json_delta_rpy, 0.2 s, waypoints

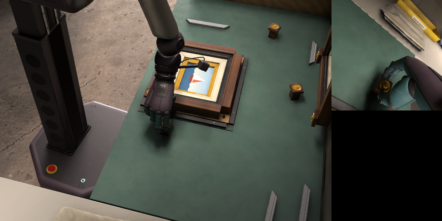R 479 -233 49, 1 1 -100, 13 -99 -1, 31, tips 16 24 124, 24 70 125, 7 70 125, -10 40 64, -21 39 57. Base. Camera 787 -996 1043, -25 61 -75, 93 38 0

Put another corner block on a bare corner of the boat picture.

{"arm": {"position": {"x": -0.1, "y": -0.1, "z": 13.4}, "grip": 0.16, "thumb": {"thumb_x": 1.3, "thumb_y": 20.3, "thumb_z": -5.2}, "index": {"index_x": -1.0, "index_y": -10.0, "index_z": -2.0}, "middle": {"middle_x": -1.1, "middle_y": -12.0, "middle_z": -3.0}, "ring": {"ring_x": 0.0, "ring_y": 0.0, "ring_z": -3.0}, "little": {"little_x": 0.7, "little_y": 1.2, "little_z": -2.1}}, "base": {"forward": 0.1, "left": 0.1, "turn_left": 0.0}}
